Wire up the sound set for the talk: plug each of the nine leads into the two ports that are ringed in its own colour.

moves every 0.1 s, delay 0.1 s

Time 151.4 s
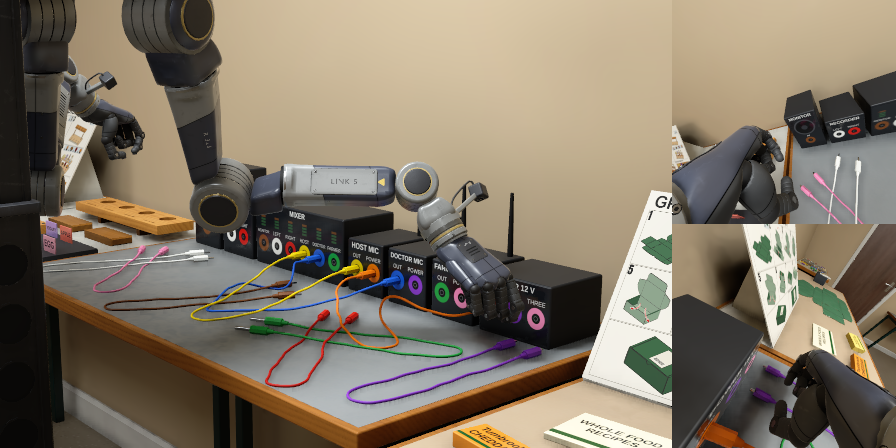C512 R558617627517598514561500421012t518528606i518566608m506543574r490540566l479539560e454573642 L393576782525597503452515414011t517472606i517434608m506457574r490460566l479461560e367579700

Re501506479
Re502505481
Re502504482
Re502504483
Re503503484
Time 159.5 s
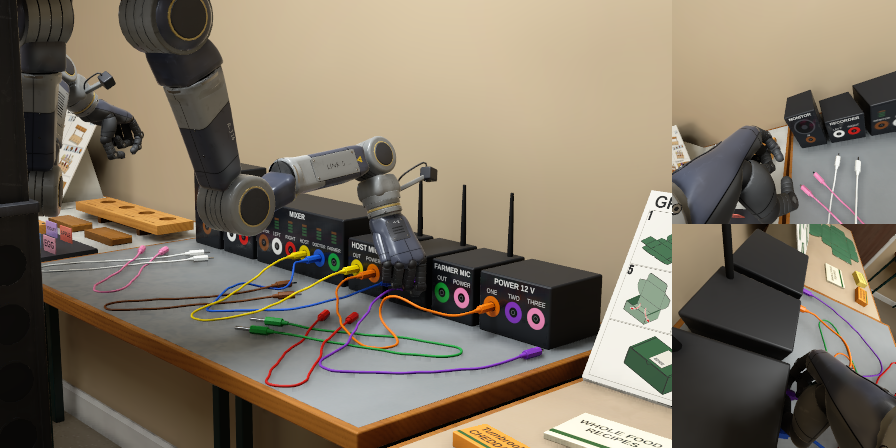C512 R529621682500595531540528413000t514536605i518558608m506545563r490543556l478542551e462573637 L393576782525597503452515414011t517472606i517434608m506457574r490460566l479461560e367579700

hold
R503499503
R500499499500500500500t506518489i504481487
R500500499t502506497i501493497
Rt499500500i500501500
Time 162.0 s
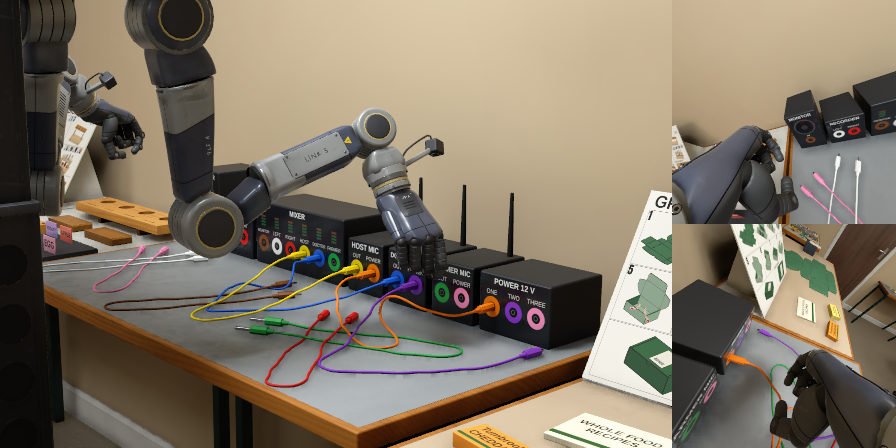C512 R537604638508598521550514415012t517528606i518566608m506544574r490540566l478539559e451578622 L393576782525597503452515414011t517472606i517434608m506457574r490460566l479461560e367579700

R544514461496496494500
R546520468496496494500
R543524475496496495500
R537523481497497496500
R527517487498498496500
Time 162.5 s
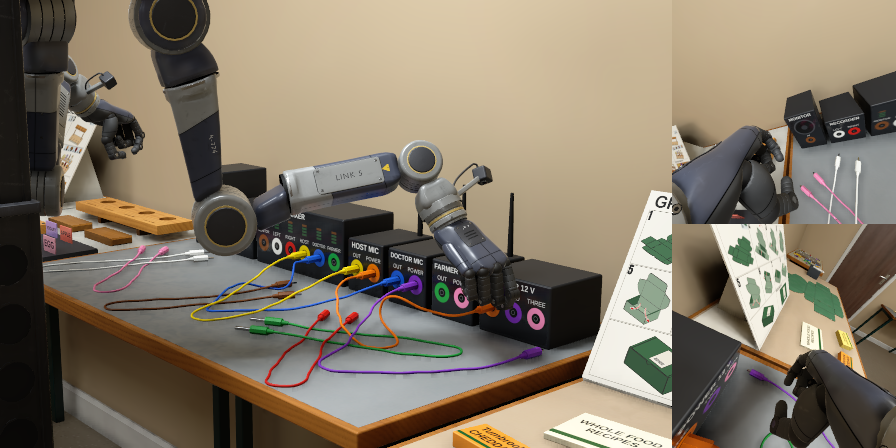C512 R560613619515598514558503418012t517528606i518566608m506544574r490540566l478539559e460576623 L393576782525597503452515414011t517472606i517434608m506457574r490460566l479461560e367579700

R517510493
R507505498
R501501500
hold
hold
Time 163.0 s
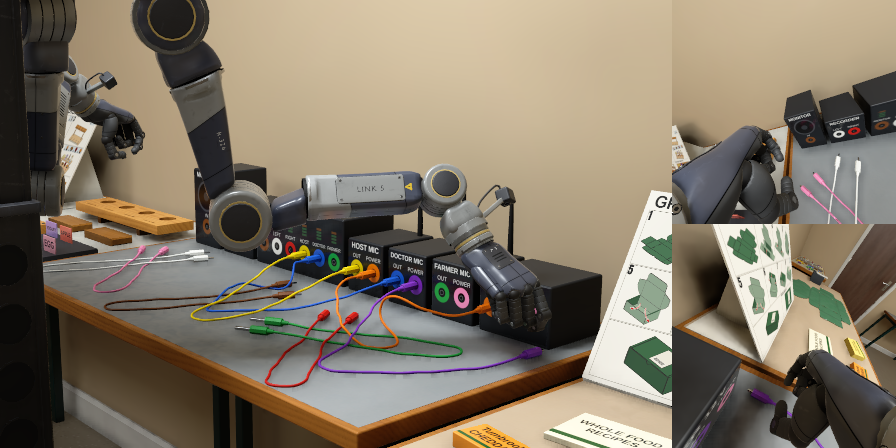C512 R566617616517598513559500419012t517528606i518566608m506544574r490540566l478539559e463575623 L393576782525597503452515414011t517472606i517434608m506457574r490460566l479461560e367579700

hold
R500500500
R501502501
R502504502
R505510504
R508516507
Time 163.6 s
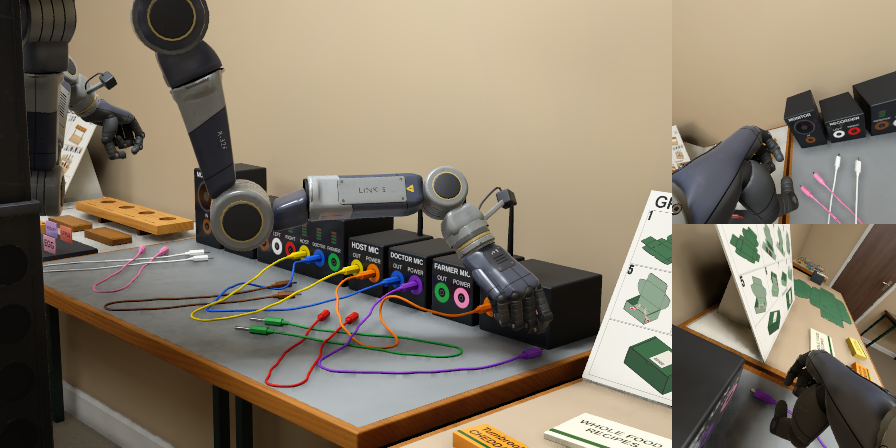C512 R568620617517598513559500419012t517528606i518566608m506544574r490540566l478539559e464575623 L393576782525597503452515414011t517472606i517434608m506457574r490460566l479461560e367579700

R508518507500501499500
R506517505
R503514502
R500511501
R499508499
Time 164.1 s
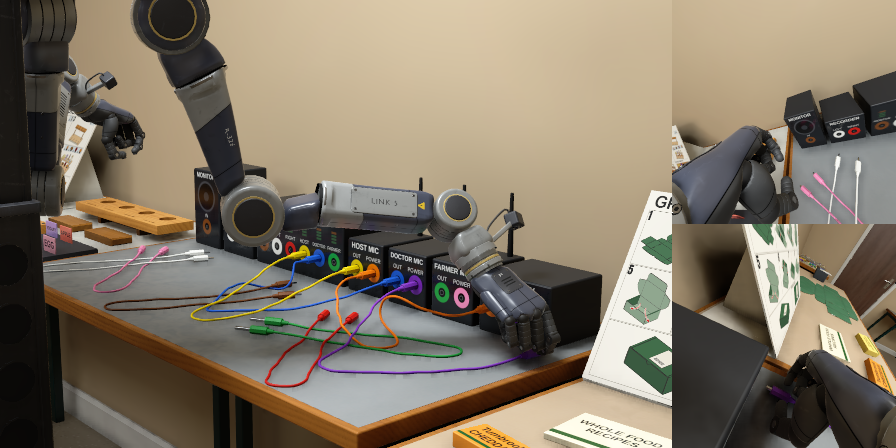C512 R571629620518598513558500419012t517528606i518566608m506544574r490540566l478539559e467574624 L393576782525597503452515414011t517472606i517434608m506457574r490460566l479461560e367579700

R499506499
hold
hold
Rt500504500i500495500
Rt500505500
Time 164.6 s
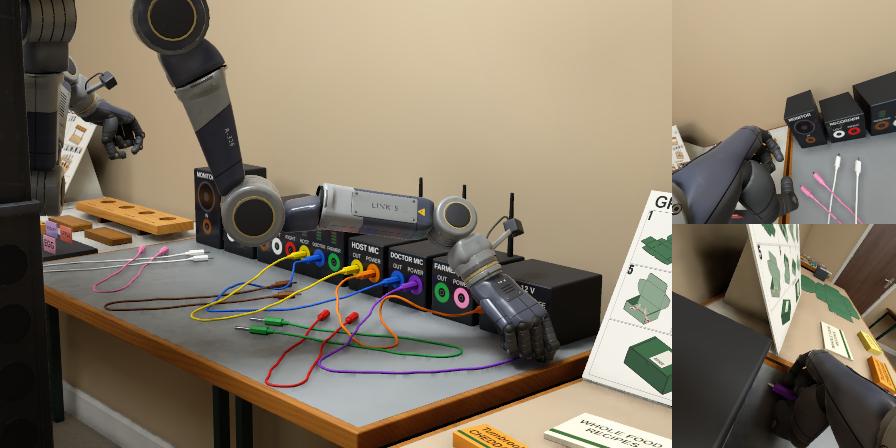C512 R571630620518598513558500419010t517529606i518565608m506544574r490540566l478539559e467573624 L393576782525597503452515414011t517472606i517434608m506457574r490460566l479461560e367579700

Ri500494500
Ri501494500
Rt500501500i501494500
Rt500498500i500499499
Rt502508495i502491494m500500498r500500499l501500499
